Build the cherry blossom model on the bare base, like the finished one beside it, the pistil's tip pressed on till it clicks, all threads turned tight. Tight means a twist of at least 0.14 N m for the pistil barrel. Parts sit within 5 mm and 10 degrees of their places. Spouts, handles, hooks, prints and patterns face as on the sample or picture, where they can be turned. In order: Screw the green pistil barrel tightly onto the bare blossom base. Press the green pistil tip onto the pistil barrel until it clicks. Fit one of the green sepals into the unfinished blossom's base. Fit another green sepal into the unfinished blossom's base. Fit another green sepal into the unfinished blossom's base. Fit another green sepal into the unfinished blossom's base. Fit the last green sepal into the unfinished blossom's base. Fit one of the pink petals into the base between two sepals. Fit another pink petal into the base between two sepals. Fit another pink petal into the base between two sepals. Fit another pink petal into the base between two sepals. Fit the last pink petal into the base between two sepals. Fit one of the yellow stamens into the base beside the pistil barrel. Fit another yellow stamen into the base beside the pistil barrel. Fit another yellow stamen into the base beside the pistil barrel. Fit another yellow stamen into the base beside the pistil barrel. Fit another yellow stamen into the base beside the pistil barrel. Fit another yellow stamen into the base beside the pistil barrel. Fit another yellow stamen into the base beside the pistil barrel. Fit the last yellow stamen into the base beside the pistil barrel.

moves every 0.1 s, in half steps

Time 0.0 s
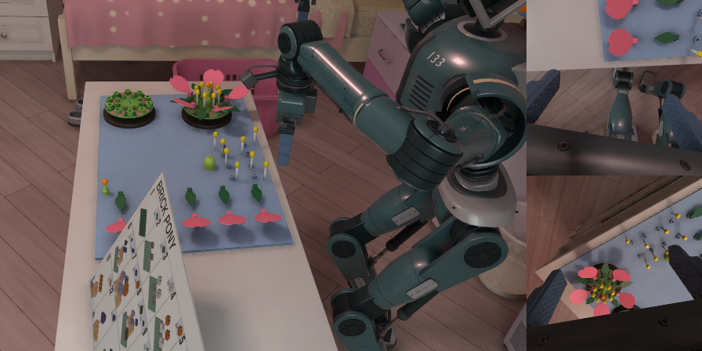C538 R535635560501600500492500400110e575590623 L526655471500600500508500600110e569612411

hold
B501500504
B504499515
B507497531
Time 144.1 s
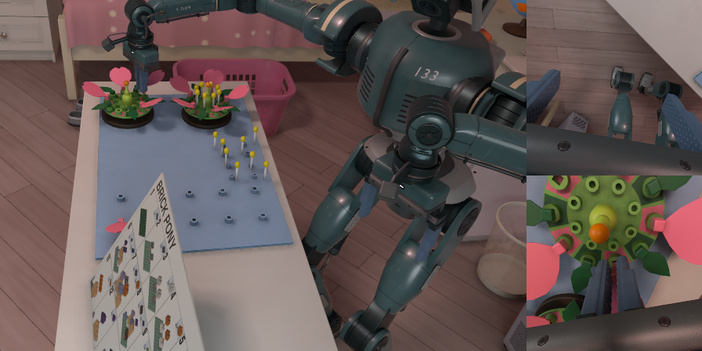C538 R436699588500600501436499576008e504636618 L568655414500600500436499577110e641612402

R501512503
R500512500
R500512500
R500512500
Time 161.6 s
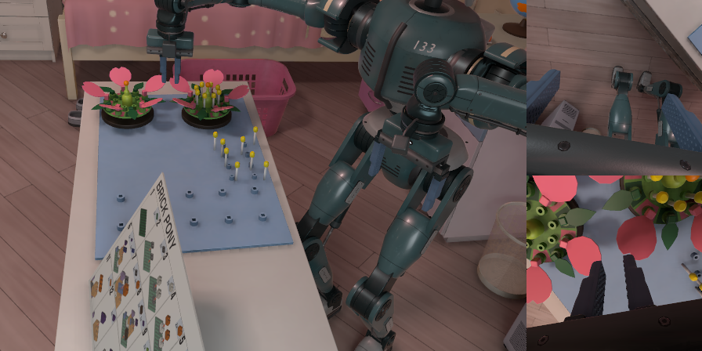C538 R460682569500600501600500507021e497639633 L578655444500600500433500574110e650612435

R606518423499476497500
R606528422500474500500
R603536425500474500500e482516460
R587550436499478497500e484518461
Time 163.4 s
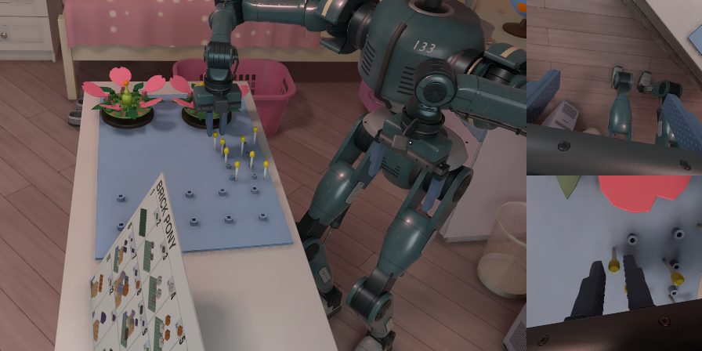C538 R489704547501600501595499531021e492648621 L578655444500600500433499574110e651612435

R498510499
hold
hold
R502500501500500500479
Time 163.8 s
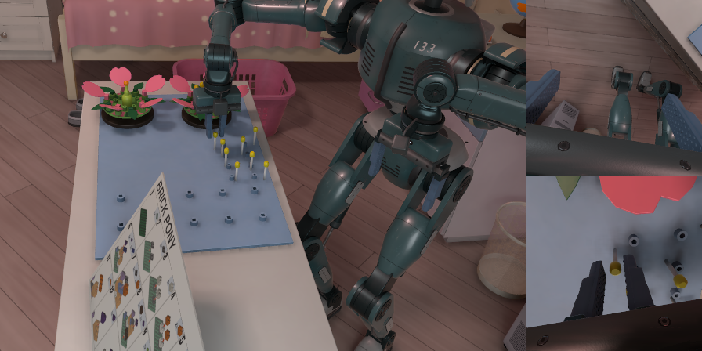C538 R489704547500600501595499531021e492648621 L578655444500600500433499574110e651612435

hold
R500500500
hold
hold
hold
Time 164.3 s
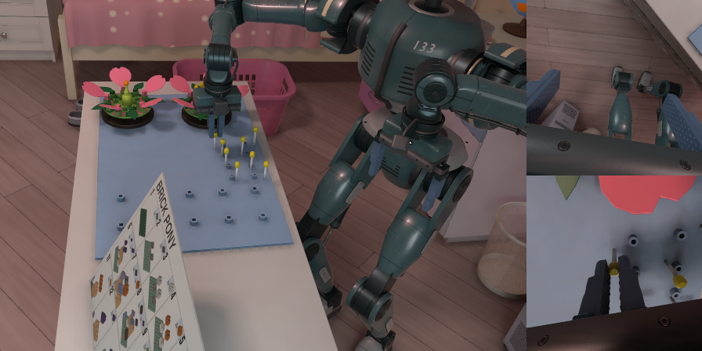C538 R489704547500600501595499531011e492648621 L577655444500600500433499574110e651612435

R500476500
R500450500
R492422506
R480410515500504500500
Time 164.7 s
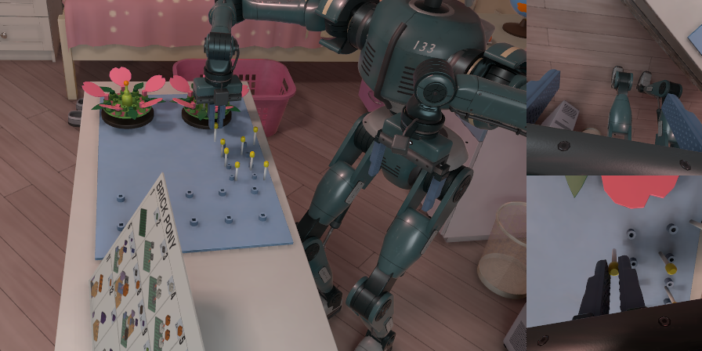C538 R489695547500600501595500531011e492646622 L578655444500600500433499574110e651612435

R457402528500508500500
R434408541500512500500
R412428555500514500500
R399452561500516500500
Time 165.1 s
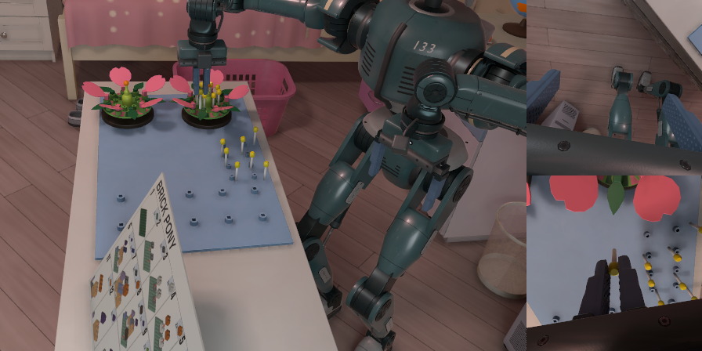C538 R476677555500600500597500524011e493640626 L578655444500600500433499574110e651612435

R394480564500518500500
R394502564501518503500
R392526565501520503500e505498510
R395544562501518503500e501500503
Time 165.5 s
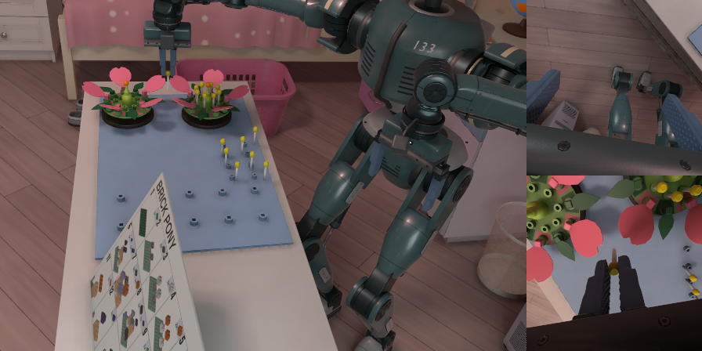C538 R454676569501600500599499510011e494638629 L578655444500600500433499574110e651612435

R403560556501516503500
R417566548501514503500
R443556532501510503500
R468540519501506503500
